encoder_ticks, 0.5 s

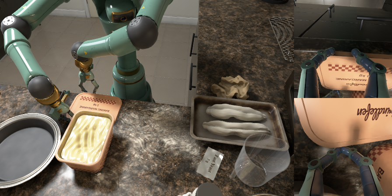R joints 74 31 -91 77 90 -67 -47, 442 -83 13, -4 26 -97, 1 97 26, 0, tips 0 -6 96, 0 1 97. L joints 88 1 -117 103 69 -68 19, 294 -76 10, 16 0 -99, 0 100 0, 22, tips 0 17 97, 0 -16 97. Torso joints 468. Camera 824 256 612, -66 -13 -74, -17 98 -2
2890,2406,1012,2924,3068,1282,1515,0,0,-6,96,0,1,97,3049,2057,718,3223,2836,1274,2270,22,0,17,97,0,-16,97,468

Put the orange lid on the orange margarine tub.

2899,2430,1014,2972,3067,1271,1540,0,0,6,91,0,-14,86,3064,2059,732,3238,2851,1262,2268,21,0,16,96,0,-16,97,468
